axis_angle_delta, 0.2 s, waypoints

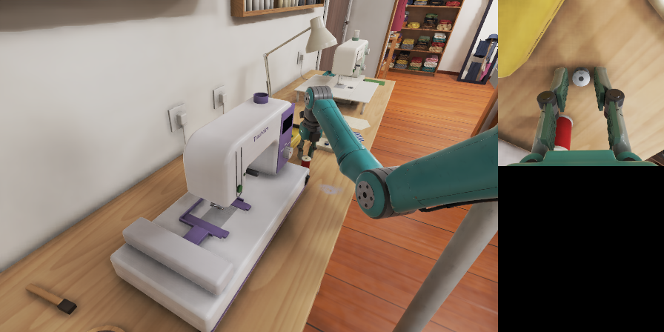R 767 -533 21, 9 -11 -99, -75 -66 0, 30. Camera 532 324 538, 41 -73 -55, -87 -49 1

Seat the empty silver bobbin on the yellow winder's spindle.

position: 0.0 0.0 0.1; rotation: -0.87 -0.49 0.01 0.1; gripper: 0.0
